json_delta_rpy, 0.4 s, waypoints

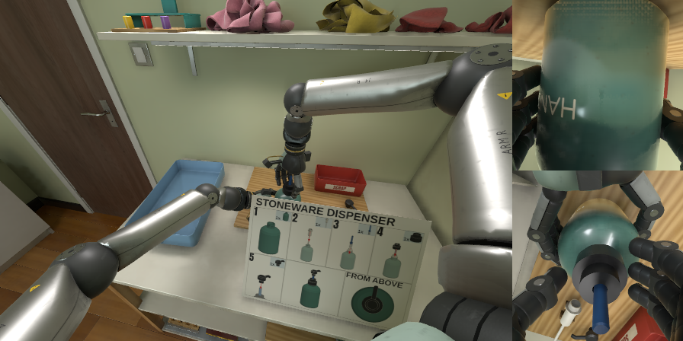R 550 -305 175, 0 -1 -100, 100 -3 0, 53, tips 0 -36 145, 23 35 146, 0 34 147, -23 35 146. L 550 -304 88, -3 -90 -43, 100 -3 -1, 87, tips 0 55 145, 23 -50 146, 0 -50 147, -23 -49 146. Base. Head -20 38. Camera 137 -32 624, 74 -27 -62, -34 -94 0

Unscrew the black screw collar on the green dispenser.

{"right": {"position": {"x": 0.5, "y": 0.2, "z": -1.7}, "rotation": {"roll": 0.0, "pitch": -0.2, "yaw": 0.1}, "grip": 0.22, "thumb": {"thumb_x": 0.0, "thumb_y": 11.1, "thumb_z": -1.9}, "index": {"index_x": 0.0, "index_y": -6.5, "index_z": -0.4}, "middle": {"middle_x": 0.0, "middle_y": -7.4, "middle_z": -1.2}, "ring": {"ring_x": 0.0, "ring_y": -6.5, "ring_z": -0.4}}, "left": {"position": {"x": 0.4, "y": 0.2, "z": -0.1}, "rotation": {"roll": 0.0, "pitch": -0.1, "yaw": 0.5}, "grip": 0.58, "thumb": {"thumb_x": 0.0, "thumb_y": -26.4, "thumb_z": -1.5}, "index": {"index_x": 0.0, "index_y": 15.8, "index_z": -0.7}, "middle": {"middle_x": 0.0, "middle_y": 14.9, "middle_z": -0.8}, "ring": {"ring_x": 0.0, "ring_y": 13.9, "ring_z": -0.6}}, "base": {"forward": 0.1, "left": 0.1, "turn_left": 0.0}, "head": {"pan": 0.2, "tilt": 0.1}}
